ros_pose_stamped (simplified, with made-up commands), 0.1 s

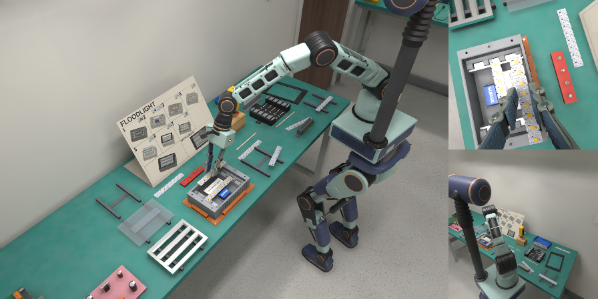R 278 642 102, -4 33 -94, 98 19 2, 21. Base. Camera -492 1201 1112, 56 -46 -69, -64 -77 -1
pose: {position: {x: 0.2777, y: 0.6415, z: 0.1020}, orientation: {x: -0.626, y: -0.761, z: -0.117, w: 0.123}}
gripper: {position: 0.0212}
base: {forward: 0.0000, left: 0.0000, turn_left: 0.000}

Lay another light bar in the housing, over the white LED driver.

pose: {position: {x: 0.2637, y: 0.6544, z: 0.0880}, orientation: {x: -0.625, y: -0.761, z: -0.121, w: 0.123}}
gripper: {position: 0.0190}
base: {forward: -0.0001, left: 0.0001, turn_left: 0.000}
